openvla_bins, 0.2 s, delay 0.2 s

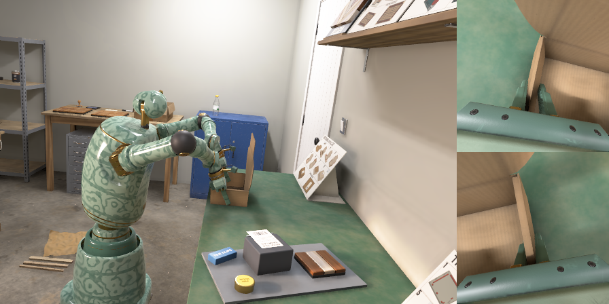R -3 222 1631, 36 91 22, 2 22 -97, 10. L -1 136 1856, 39 89 22, 1 24 -97, 21. Base. Camera 632, 10 -96 -24

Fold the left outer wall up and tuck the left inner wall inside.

128 128 128 128 128 128 20 128 130 129 128 128 128 14 128 128 128
